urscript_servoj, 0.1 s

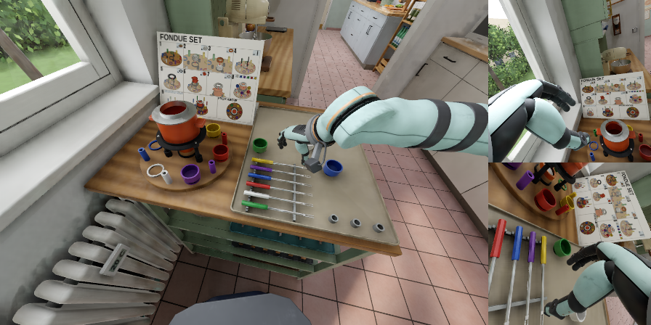R joints 92 79 -66 132 90 -86 72, 487 -182 109, 12 -21 -97, 87 49 -1, 64, tips 12 1 104, 18 78 105, 4 78 105. L joints 134 90 -46 109 141 -124 126, 396 225 486, 36 -42 -83, -92 -33 -23, 45, tips 12 -10 104, 20 -67 105, 6 -68 105. Torso joints 165. Base. Head -6 36. Camera 198 -9 424, 64 -9 -76, -11 -99 3
servoj([1.6092, 1.3813, -1.1434, 2.3112, 1.5704, -1.4945, 1.2487]) # right
rq_move(51) # right
set_thumb([0.012, 0.001, 0.104]) # right
set_index([0.018, 0.078, 0.105]) # right
set_middle([0.004, 0.078, 0.105]) # right
servoj([2.3333, 1.5678, -0.7959, 1.9086, 2.4594, -2.1628, 2.2060]) # left
rq_move(114) # left
set_thumb([0.012, -0.010, 0.104]) # left
set_index([0.020, -0.067, 0.105]) # left
set_middle([0.006, -0.068, 0.105]) # left
set_torso([0.165])
set_base([0.000, 0.000, 0.0000])
set_head([-0.1109, 0.6339])

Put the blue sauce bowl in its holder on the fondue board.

servoj([1.5587, 1.5073, -1.1497, 2.3304, 1.5493, -1.4955, 1.3056]) # right
set_thumb([0.013, 0.001, 0.104]) # right
set_index([0.018, 0.077, 0.105]) # right
servoj([2.3338, 1.5672, -0.7967, 1.9084, 2.4592, -2.1640, 2.2067]) # left
rq_move(113) # left
set_base([0.000, 0.000, -0.0002])
